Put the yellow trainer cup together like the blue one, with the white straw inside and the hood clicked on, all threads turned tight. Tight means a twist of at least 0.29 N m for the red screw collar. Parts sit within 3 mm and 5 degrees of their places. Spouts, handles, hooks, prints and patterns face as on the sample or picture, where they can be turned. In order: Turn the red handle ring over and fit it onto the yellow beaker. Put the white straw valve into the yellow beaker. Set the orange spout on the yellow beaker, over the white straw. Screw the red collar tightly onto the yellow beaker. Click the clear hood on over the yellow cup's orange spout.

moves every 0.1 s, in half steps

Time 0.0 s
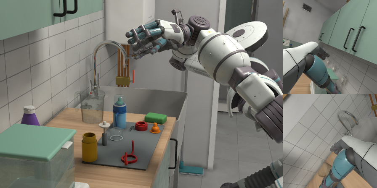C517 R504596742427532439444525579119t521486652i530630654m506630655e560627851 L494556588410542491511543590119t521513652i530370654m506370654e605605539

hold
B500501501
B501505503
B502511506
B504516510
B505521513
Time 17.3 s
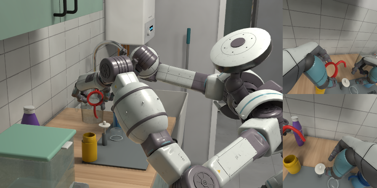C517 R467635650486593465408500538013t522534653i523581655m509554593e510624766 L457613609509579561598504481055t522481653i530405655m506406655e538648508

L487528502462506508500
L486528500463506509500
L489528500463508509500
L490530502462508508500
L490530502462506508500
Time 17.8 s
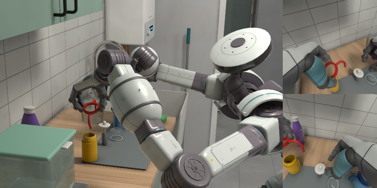C517 R467635649486593465408500538013t522534653i523581655m509554593e510624766 L453622608506595529596503473055t522481653i530405655m506406655e532641513

L490530502463506509500
L493528504468506508500e486476514
L497522503475506506500e490480510
L499516501482504505500e493486507
L500510500489502503500
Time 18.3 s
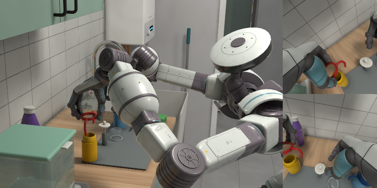C517 R467635650486593465408500538013t522534653i523581655m509554593e510624766 L451629607501600502595500468055t522481653i530405655m506406655e529636516

L500504500
L500502500
L500500500500500500500
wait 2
L500518500
L500536500499502501500
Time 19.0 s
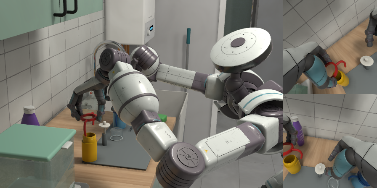C517 R467635650486593465408500538013t522534653i523581655m509554593e510624766 L451630607500600500595500468055t522481653i530405655m506406655e529636516

L501556499497504503500
L501564499499504504500
L503556500
L500536500499502501500
L500516500
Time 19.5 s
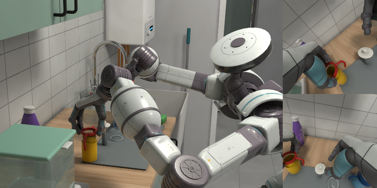C517 R467635649486593465408500538013t522534653i523581655m509554593e510624766 L451644607497600499594502465055t522481653i530405655m506406655e532644513

Lt499485498
hold
hold
hold
L500500500501498501500
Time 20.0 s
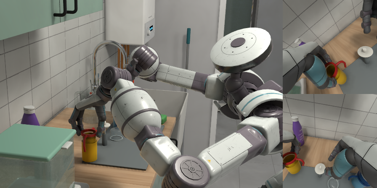C517 R467635650486593465408500538013t522534653i523581655m509554593e510624766 L451645607497600499594502465055t521481653i530405655m506406655e532644513

L500502500
L500506500
L500510500
L500512500
L500512500
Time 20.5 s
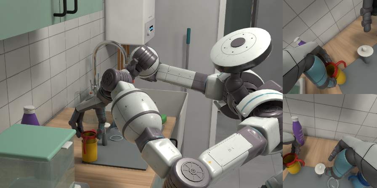C517 R467635650486593465408500538013t522534653i523581655m509554593e510624766 L451647607497600499594503466055t521481653i530405655m506406655e533646512

L500512500t501485498i499510498m501506498
L500512500
L500510500
L500510500e503498497
L500512500
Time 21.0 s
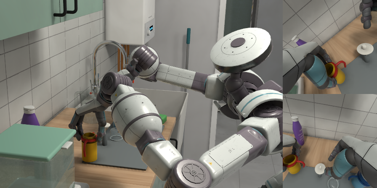C517 R467635650486593465408500538013t522534653i523581655m509554593e510624766 L451650607497600499594503466055t521481653i530406654m506406654e534647512

L500510500
L500510500
L500506500
hold
L500500500
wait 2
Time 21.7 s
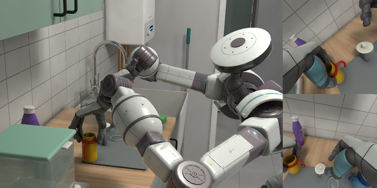C517 R467635650486593465408500538013t522534653i523581655m509554593e510624766 L451652607497600499594503466055t521481653i530406654m506406654e535648511

R499504499 L500498500t501492500i500504500m500503500
R497510494 Lt500501500i500501500m500501500
R494518489 L500498500i500499500m500499500
R493522485
R493526485 Lt500500499i500499500m500499500
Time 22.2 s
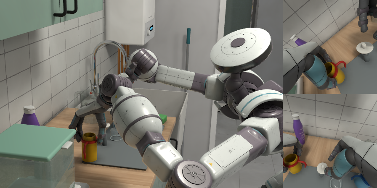C517 R466639647486593465407500538013t522534653i523581655m509554593e509625765 L451651607497600499594503466059t521483653i530404654m506405654e534648511

R493528485 Lt500501500i500499500m500499500
R493526487 L500500500501498499500t500505500i500495500m500494500
R493522487 L499502499506498497500t500507500i500491500m500490500
R494518489 L500506494514496497500t500505500
R496516487t500502500i501496500 L498510490524494495500
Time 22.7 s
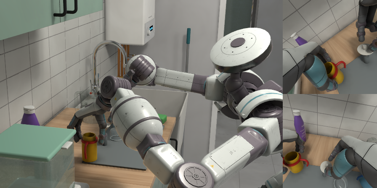C517 R464645644486593465408500538013t522534653i523581655m509554593e507629762 L451652607499600506595503468074t521490653i530395655m506395654e536649510

R497514489t500506500i501493500 L497514486531492494500
R497512492i501493500 L496516485535490492500
Rt500505500i501493500 L497518483535490492500
R500504500t500505500i501493500 L498518484535490492500
R500504500t499505500i500493500 L497518486537490491500e543530475
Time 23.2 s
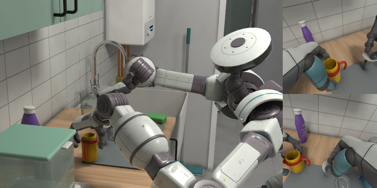C517 R463647642486592465408500538001t522541654i524571656m509554593e506630761 L451656604503592538597506478075t521490653i530395654m506395654e546659504

Rt499502499i500496499 L497518489537490491500
Rt500505498i501493497m500500498 L497520492538490492500
Rt500509497i502490496m500499496 L499522496538490492500
Rt501513496i501493496 L499520499537490491500
Rt501512497i501494497m500500496 L501520501535490492500t501496500i500502500m500502500
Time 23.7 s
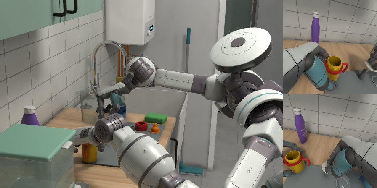C517 R463647642486592465408500538000t521541653i524569656m509553589e506630761 L450660604505574568599504489075t521490653i530395654m506395654e557668499

Rt501511497m500500496 L501522501535490492500t501492500i500505500m500505500
Ri501491496m500500496 L501522501535490492500t500493500i500505500
Rm500500496 L501518501528492494500t500495500i500505500m500505500
L501514501521494495500t500496500i500505500m500505500
Ri502490497m500500496 Li500505500m500505500
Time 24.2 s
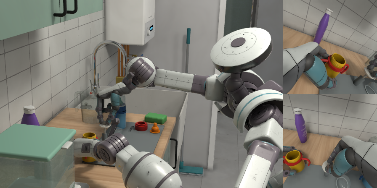C517 R463647642486592465408500538000t522542653i524570655m509554583e506630761 L451664605503554584600500496059t522481653i530403655m506402654e566677498

L499504501504500499500t500497500i500505500m500505500
Rm500501497 Lt500502500i500505500m500505500
Li500505500m500505500
Lt500498500i500501500m499500500
Rm500501499 Lt500492500i500501500m500499500
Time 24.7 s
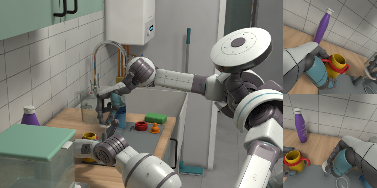C517 R463647642486593465408500538000t522542653i525570655m509555580e506630761 L451664605503553585600500496055t522482653i530407655m506407655e566678498

Lt500488499i500502499m500500499
Li500504499m500502499
Lt500490499i500506499m500505499
Lt500491499
R500500500
R500492500
R499478499t502507498i501492497
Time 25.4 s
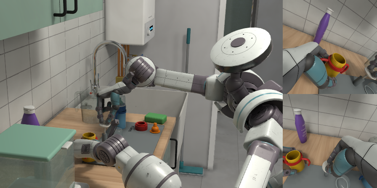C517 R463646642486593465408500538000t522542653i525570655m509556579e506629761 L451664605503553585600500496053t522479653i530407654m506406654e566678498

R499458499t501505499i500495498
R500442500t501504499i500496499m500500502 L500502500
R500424500m500499503
R499416496m500499503e500436489 L500504500
R493420482m500500502e501420484 Le501496496
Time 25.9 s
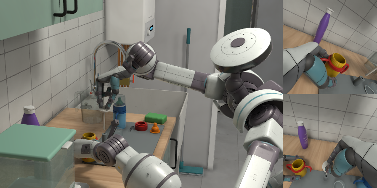C517 R463628641486592465408500538001t522542653i524571655m509555582e506619758 L451664605503553585600500496052t522479653i530407654m506406654e566678498

R487432465e492434468
R478452442499498499500e481458442
R471472421i501494498m500500501
R465488407
R465496404500500500500t501506499i501494498m500500499
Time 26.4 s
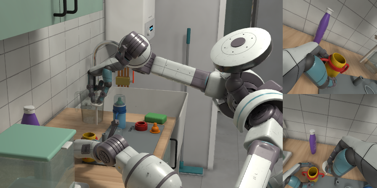C517 R456618622488593464407502537001t522541653i524570655m509555583e500607741 L451664605503553585600500496052t522479653i530407654m506406654e566677498

R469498414t502507498i501493498
R475498431t502508498m500500497
R482500455t501509497i501492497
R490502476t501510498i501490497m500501497
R496502490t501508498i501492498
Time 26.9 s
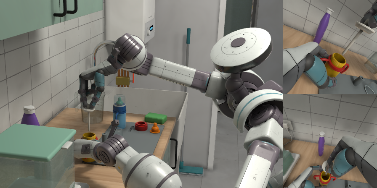C517 R452618608488593465407502537001t522542653i524570655m509556579e497605726 L451664605503553585600500496053t522479653i530407654m506406654e566677498

R499500499t502505499i501495499m500500499
Rt502504499i501496499m500499502
Rt501504499m500499503
R499504501m500500503
R499518501m500500502
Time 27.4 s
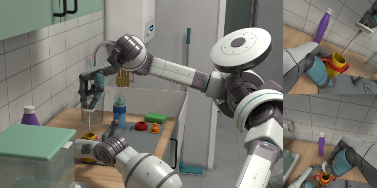C517 R452618608487592464407501537001t522541653i525570656m509555582e496605726 L451664605503553585600500496053t522479653i530407654m506406654e566677498

R500534500
R499554499
R499570499
R499578501499500499500
R500572500
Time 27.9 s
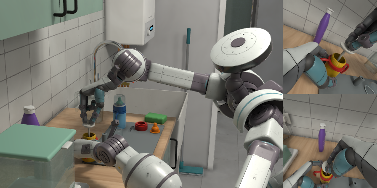C517 R451635608488592464407502537001t522541653i525570656m509555583e495613728 L451664605503553585600500496053t522479653i530407654m506406654e566677498

R500552500
R500530500
R500512500
hold
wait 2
R499500501503500500500
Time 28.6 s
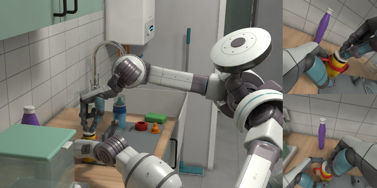C517 R452641608488592464407502537001t522541653i525570656m509555583e495618729 L451664605503553585600500496052t522479653i530407654m506406654e566677498

hold
R499506499
R499510499
R500512500
R500510500
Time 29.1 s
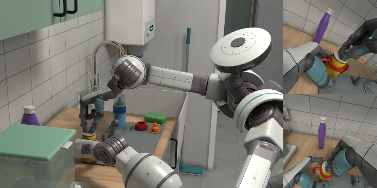C517 R451642608488593465407502537001t522541653i525570656m509555583e495618729 L451664605503553585600500496052t522479653i530407654m506406654e566677498

R500508500
hold
hold
R497502500
hold
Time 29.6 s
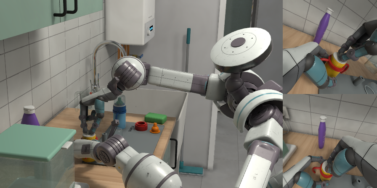C517 R451643608488593465407502537001t522541653i525570656m509555583e495619729 L451664605503553585600500496052t522479653i530407654m506406654e566677498

R500502500
Rt501503499i500496499m500500501 Lt498491499
R500500500t500501500i500499500
Rt500499500i500501500m500500499
R499498499m500500499
Rt500499500i500501500
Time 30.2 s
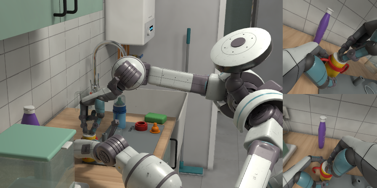C517 R451643608488593465407502537003t522540654i524572656m509555583e495619729 L451664605503553585600500496053t522479653i530407654m506406654e566677498

Rt500499500i500501500
Rt500497500i500503500
R500496503501498499500t500495500i499507500m500500503
R503492506501496499500t500497500m500499506
R513486518500490500500t499500500i499504500m500499506
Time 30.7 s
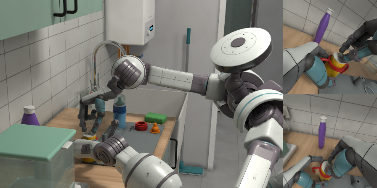C517 R452642609489593465407502536010t522536654i524578656m509554586e495618729 L451664605503553585600500496053t522479653i530407654m506406654e566677498

R523484534499484501500t500502500i500501499m500500506
R539488555500478500500i500500499m500500503
R551496571500474500500m500500503
R558504581500472500500
R561512584500470500500t500499500i500502500
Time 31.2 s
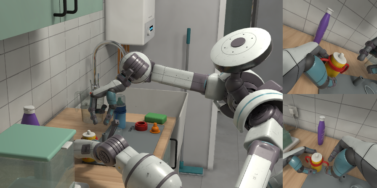C517 R463640624494593463401500516008t522537654i524578655m509554592e502621751 L451664605503553585600500496053t522479653i530407654m506406654e566677498

R562518583501470499500t500495500i499505500
R563520584500470497500t500492500i499508500
R563520584500470497500t500489500i499510500
R562518585501470499500i499508500
R562520585501472499500
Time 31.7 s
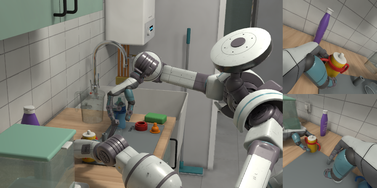C517 R481645647504593464401500488025t521527654i522590655m509554592e520629780 L451664605503553585600500496053t522479653i530407654m506406654e566677498

R561520584500472497500e598518600
R562520583500470497500
R563520584499470499500
R562520585499470499500
R561520584501470499500
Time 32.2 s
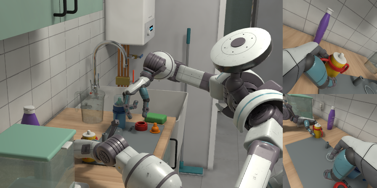C517 R498650670513593467407499462027t521525654i522591655m509554592e548633805 L451664605503553585600500496053t522479653i530407654m506406654e566677498

R558522578501472499500
R552524570500474497500
R540522553500478497500
R525522535500484497500
R510516518501490499500
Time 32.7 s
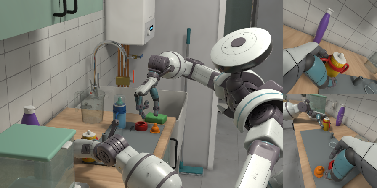C517 R511656687520594471417500444027t521525654i522591655m509554592e574634816 L451664605503553585600500496052t522479653i530407654m506406654e566677498

R502508507
R499502501500498500500
R500502500
hold
hold
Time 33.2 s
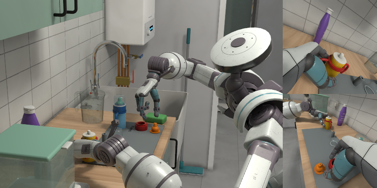C517 R511657688520594471419500442027t521525654i522591655m509554592e575634817 L451664605503553585600500496053t522479653i530407654m506406654e566677498

R503510494
R507524487499500499500
R512538479
R517546474t500504500i500498500
R517544477t500507500i500495500e493506496
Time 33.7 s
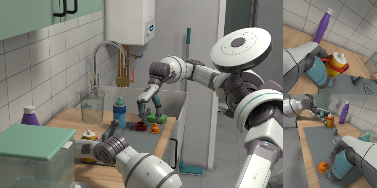C517 R514665683521593471419500442026t521526654i522591655m509554592e574636816 L451664605503553585600500496053t522479653i530407654m506406654e566677498

R512534481500502497500i500495500e493502499
R505520489t500505500i501495500
R500510494500500500500t500505500i501495500
Ri501495500
R500502500t500500499i500498500
